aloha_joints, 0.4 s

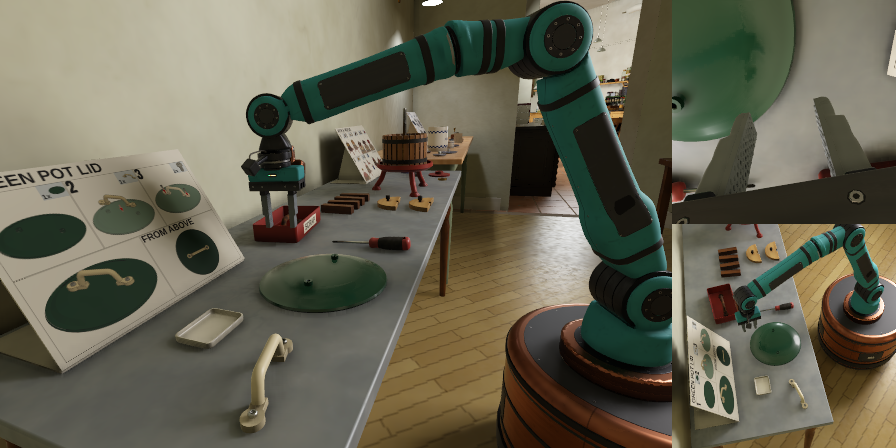R joints 17 22 84 0 74 101, 828 -241 104, 0 0 -100, 88 -47 0, 44. Camera 924 527 319, -27 -92 -28, -96 29 -5
[0.303, 0.382, 1.466, -0.005, 1.295, 1.761, 0.40]

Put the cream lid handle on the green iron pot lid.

[0.163, 0.377, 1.472, 0.002, 1.293, 1.876, 0.40]
